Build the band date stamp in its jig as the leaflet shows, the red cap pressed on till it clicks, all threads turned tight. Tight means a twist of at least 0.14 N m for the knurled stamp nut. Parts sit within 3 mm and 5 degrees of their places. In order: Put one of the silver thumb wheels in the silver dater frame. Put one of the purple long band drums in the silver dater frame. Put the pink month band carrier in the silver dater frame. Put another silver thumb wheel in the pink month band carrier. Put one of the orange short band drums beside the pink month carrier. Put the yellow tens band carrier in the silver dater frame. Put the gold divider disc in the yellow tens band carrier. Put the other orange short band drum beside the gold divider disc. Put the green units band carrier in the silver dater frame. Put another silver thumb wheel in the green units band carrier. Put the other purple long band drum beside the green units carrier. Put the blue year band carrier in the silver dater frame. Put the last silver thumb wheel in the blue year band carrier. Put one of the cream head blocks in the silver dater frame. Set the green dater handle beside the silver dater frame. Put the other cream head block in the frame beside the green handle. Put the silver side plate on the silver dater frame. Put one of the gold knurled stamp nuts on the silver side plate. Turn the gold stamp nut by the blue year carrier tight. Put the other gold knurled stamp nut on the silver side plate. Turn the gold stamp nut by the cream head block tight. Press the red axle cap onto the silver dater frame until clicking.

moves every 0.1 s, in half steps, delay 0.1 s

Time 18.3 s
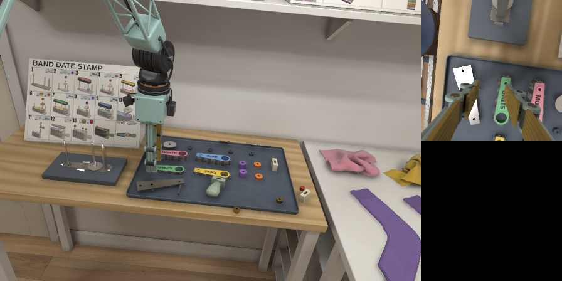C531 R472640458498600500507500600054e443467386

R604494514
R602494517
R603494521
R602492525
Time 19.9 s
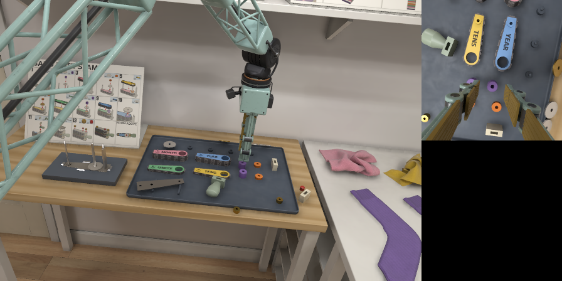C531 R541637475499600500507501600054e480493395

hold
hold
hold
R500506500500500500486
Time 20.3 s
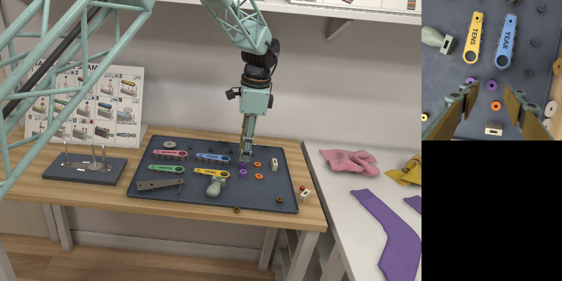C531 R541638475500600500507500600054e480493395

R500514500
R500526500
R498536498
R498540498
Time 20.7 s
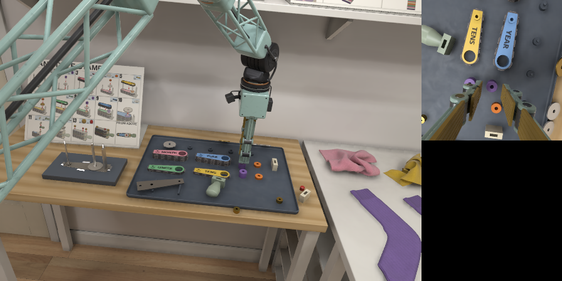C531 R541643475500600500507500600040e481495396

R500534500
R500522500
R500514500
R500506500
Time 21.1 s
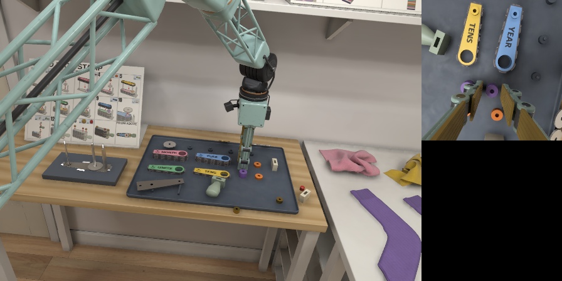C531 R541648475500600500507500600040e482497398

hold
hold
hold
R500502500500500500476
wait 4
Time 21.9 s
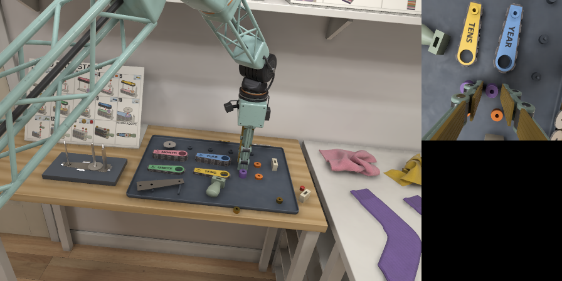C531 R541648475500600499507501600040e482498398

hold
hold
hold
R500494500
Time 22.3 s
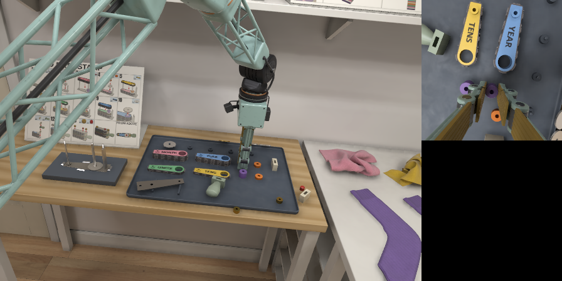C531 R541649475500600500507500600025e482498398

R500484500
R489466498
R473450497
R448446495
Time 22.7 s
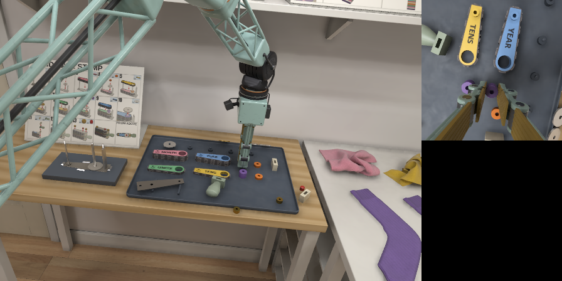C531 R539644475500600500507500600025e479493395

R421454491
R405466488
R400474487
R398480487498500502500
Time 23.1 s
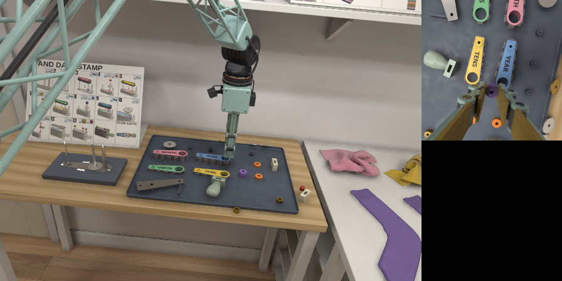C531 R522635473501600501507499600025e466481391

R396482486
R398482485
R398482487
R396482488
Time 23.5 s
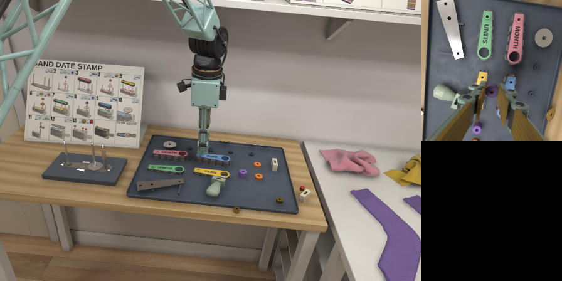C531 R500631470502600501507499600025e452471388

R396482488
R396482488
R396482488
R396482488
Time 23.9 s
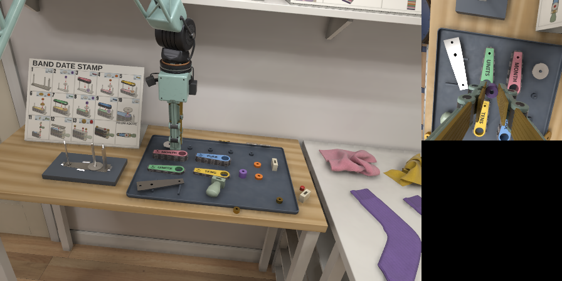C531 R477627467502600501507499600025e439464384

R396482488
R398482487
R398482487
R396482488
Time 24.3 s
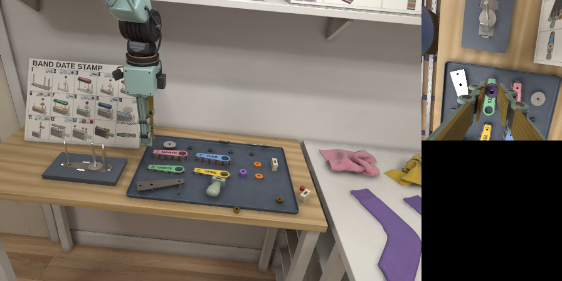C531 R455623464502600501507499600025e427458379

R396484486
R398484487
R405488488
R417492490
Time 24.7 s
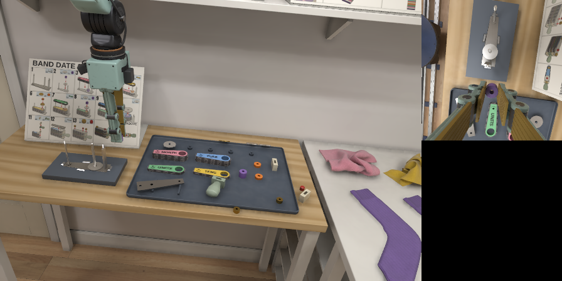C531 R433619461502600501507499600025e415454375

R434496491
R452500494
R469504497
R484506501
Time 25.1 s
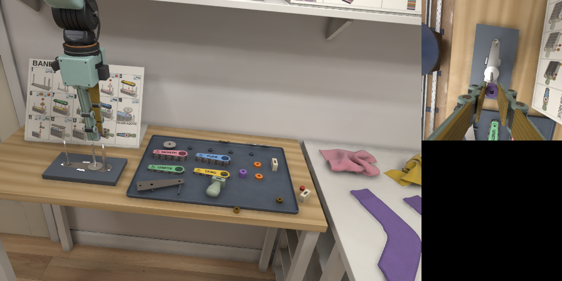C531 R420618460502600500507500600025e410453374

R492506501
hold
hold
hold
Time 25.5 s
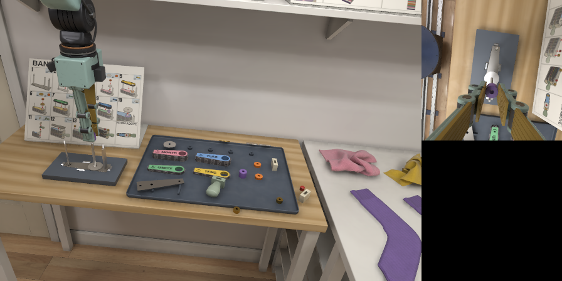C531 R418619460500600500507500600025e410453374

hold
hold
R500506498
R500510498
R500512500
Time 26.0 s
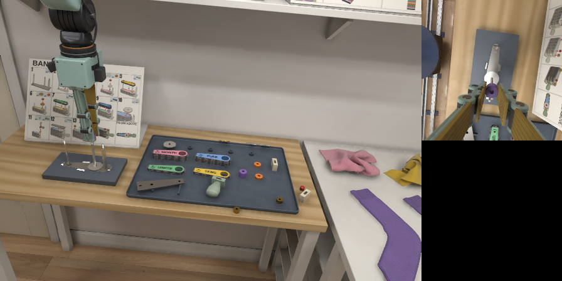C531 R418620460500600500507500600025e410454375

R500510500
R500510500
R500510500
R500508500
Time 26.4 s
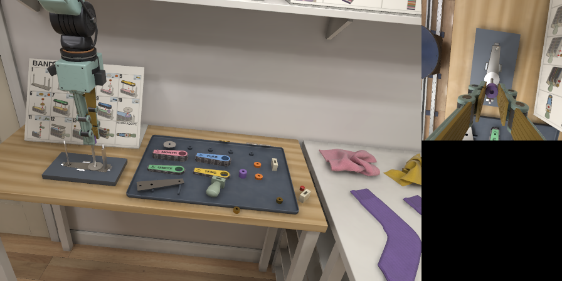C531 R418622459500600500507500600025e410454376

hold
hold
R500500500
hold
R500504500
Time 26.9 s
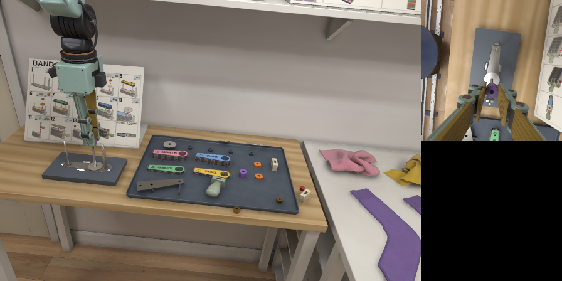C531 R418623460500600500507500600025e410455377

R500510500
R500520500
R500536500
R500550500
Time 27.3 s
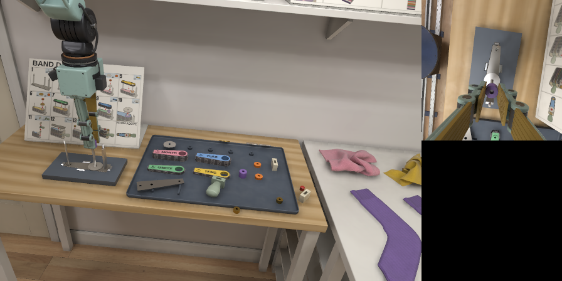C531 R418627459500600500507500600025e410456378

R500560500
R500558500
R500552500
R500542498
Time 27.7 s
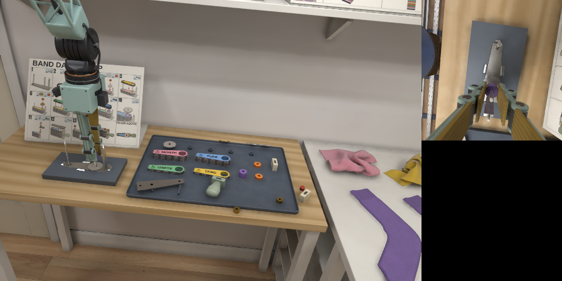C531 R418640460500600499507501600025e411462388

R500528500
R500516500
R500506500
R500502500
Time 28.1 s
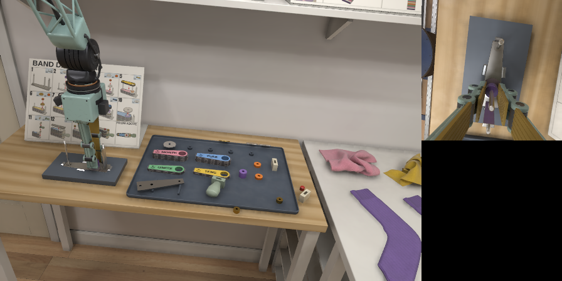C531 R418645459500600500507500600024e412464391

hold
hold
R500502500500500500531
hold
hold
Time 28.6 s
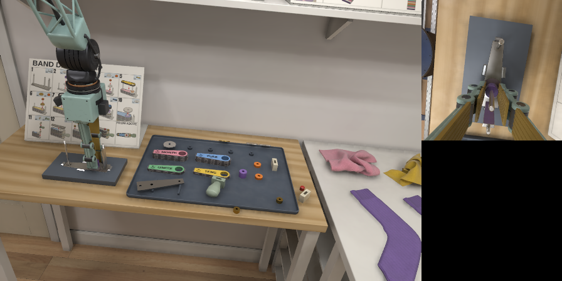C531 R418645459500600500507500600032e412464391

hold
hold
hold
R502498500
R512496500
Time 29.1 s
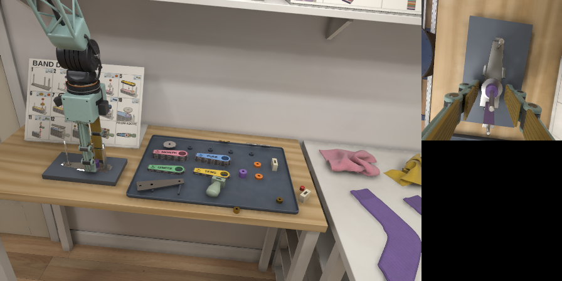C531 R418645459500600500507500600056e412464391

R529494501
R551490503
R572486504500498500500
R589482507
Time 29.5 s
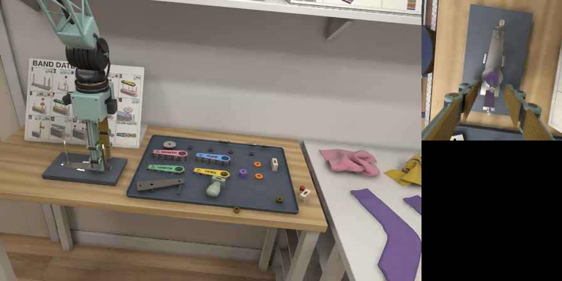C531 R426643460500600500507500600056e415464390

R597482511500498500500
R600482517
R601484523500498498500
R599484531499496496500
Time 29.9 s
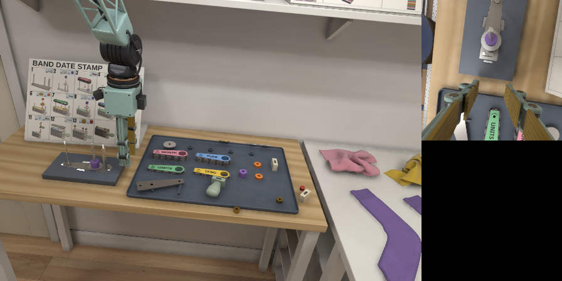C531 R450638463498600500505500600056e430465388

R596488538
R591490547501498496500
R587494554501498496500
R581496555501498496500
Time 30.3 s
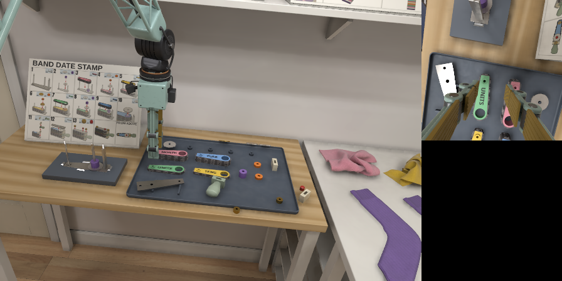C531 R470636473499600499503501600056e440471393

R572500552
R558502543
R540506534
R526508520
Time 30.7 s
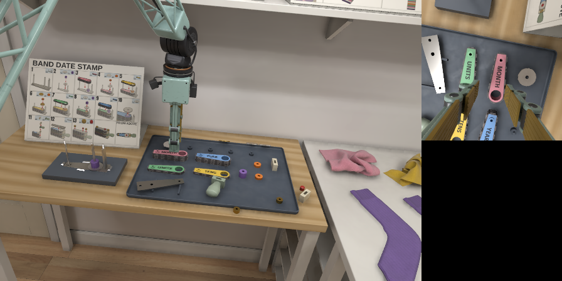C531 R483636483499600499502501600056e448478398

R514510510
R507508507
R503504504502498498500
hold
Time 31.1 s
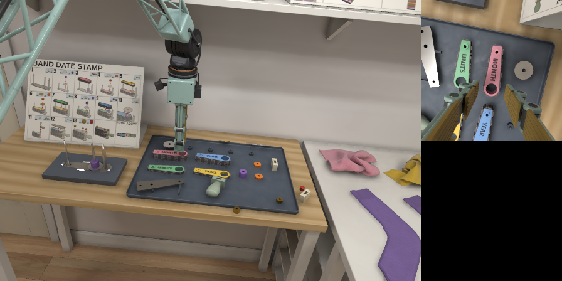C531 R485638484500600500502500600056e449480399

hold
hold
R500506500
R500514500
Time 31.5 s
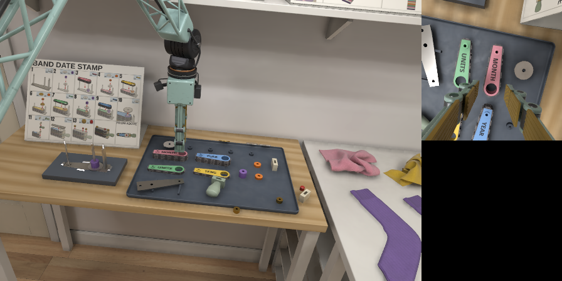C531 R485638484500600500502500600056e448479399

R500526502
R498534500
R498538500
R500534500
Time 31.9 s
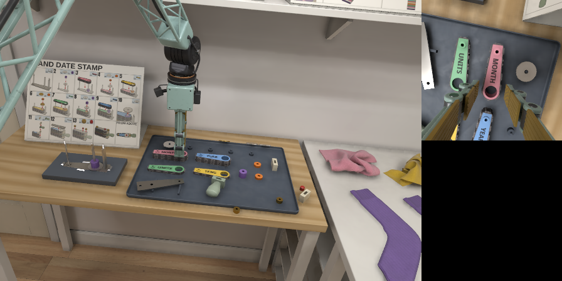C531 R485644484500600500502500600056e449482401

R500524500
R500514498
hold
hold
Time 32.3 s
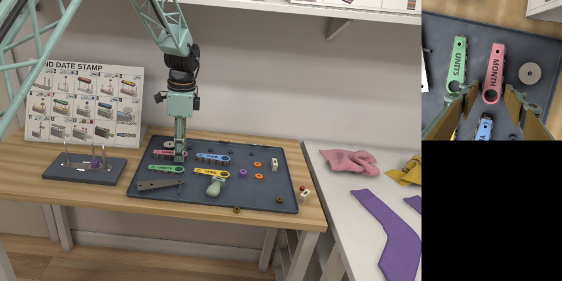C531 R485648484500600500502500600056e450484404

R500500500
hold
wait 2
R500500500500500500475
hold
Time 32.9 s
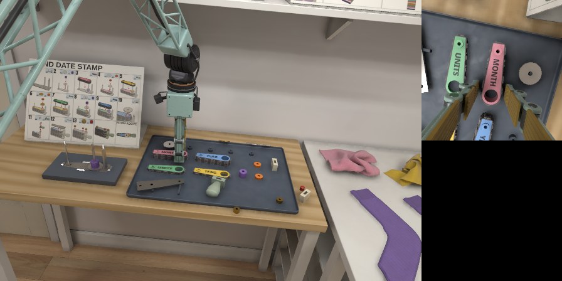C531 R485649484500600500502500600056e450485404

hold
hold
hold
hold
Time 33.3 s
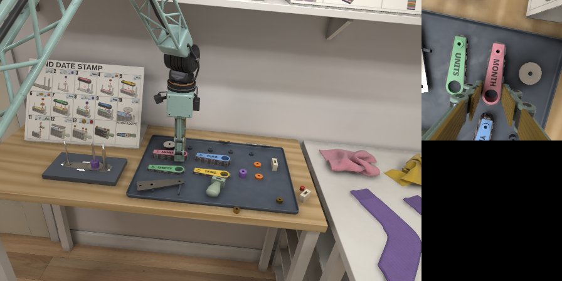C531 R485649484500600500502500600041e450485404

R500494500
R496486499
R483474495
R463466488500502500500
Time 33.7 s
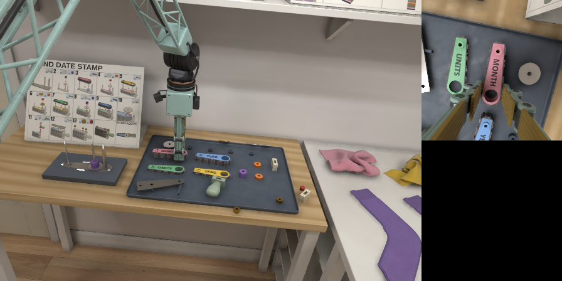C531 R483646484500600500502500600041e449482402

R442458480
R422454473
R414450470498502502500
R411450469
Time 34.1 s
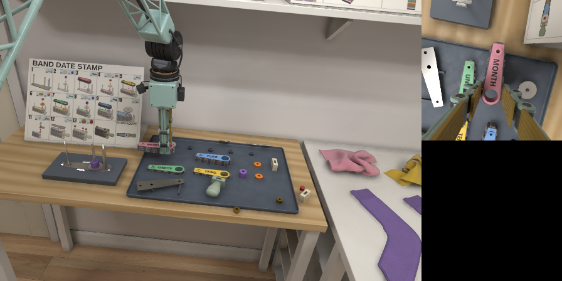C531 R471637479502600501503498600041e441475397

R413450468496502503500
R411452469
R411452469497502505500
R411452469497502505500
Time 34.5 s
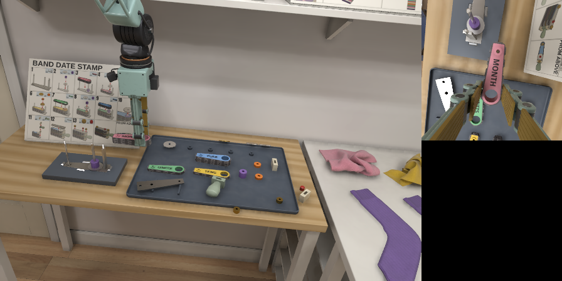C531 R451627472502600501504498600041e429464387

R411452469497502505500
R407456468
R409462469496502503500
R411472469
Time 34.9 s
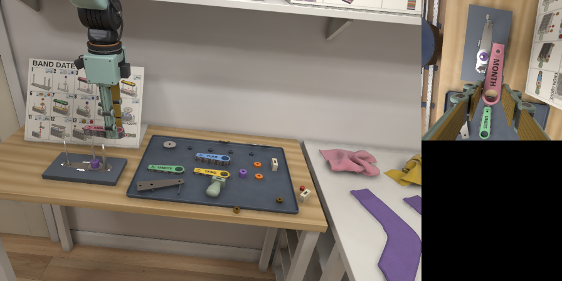C531 R432617465502600501506499600041e418456377

R424488475
R442508480
R463518488
R483522495
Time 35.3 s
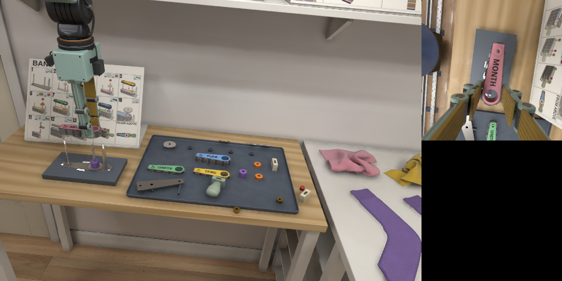C531 R417616460502600500506500600041e409452372

R494516499
R498510500
R500504500
hold
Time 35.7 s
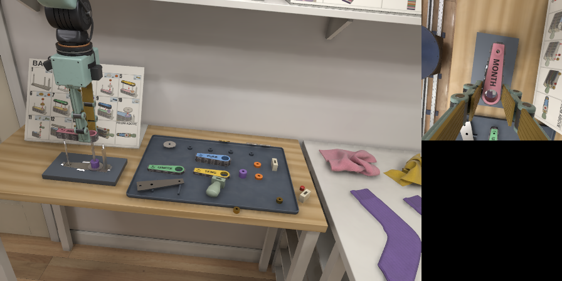C531 R416619460500600500506500600041e409453374

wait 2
R500502500
R500508498
R500510498500502502500
R500510500
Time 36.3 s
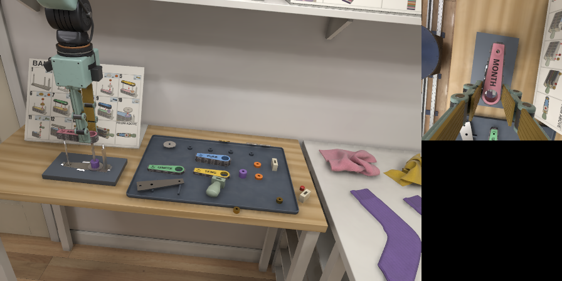C531 R416620460500600500507500600041e409454375

R502508500
R500508500
R500508500
R500508500
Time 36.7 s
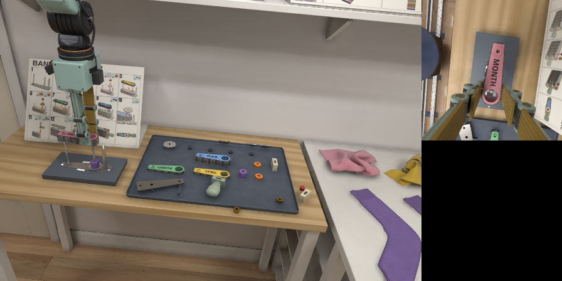C531 R416622460500600500507500600041e410454376

R500506500
R500504500
hold
hold
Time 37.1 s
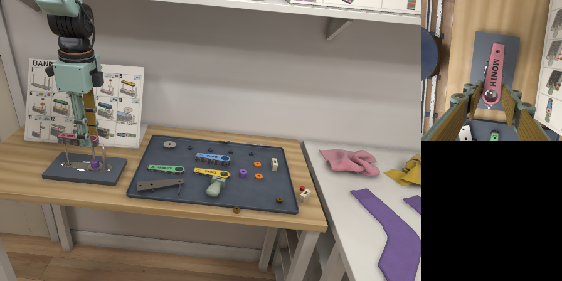C531 R416623460500600500507500600041e410455377

hold
hold
R500502498
hold
R500506500
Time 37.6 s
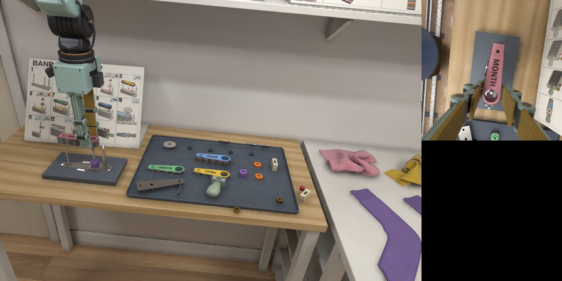C531 R416624459500600500507500600041e410455377

R500508500
R500512500
R500512500
hold
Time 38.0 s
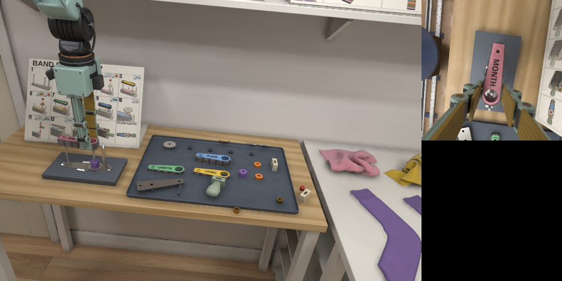C531 R416626459499600500507500600041e410456378

hold
R500500500500498498500
hold
R500500500500500500500
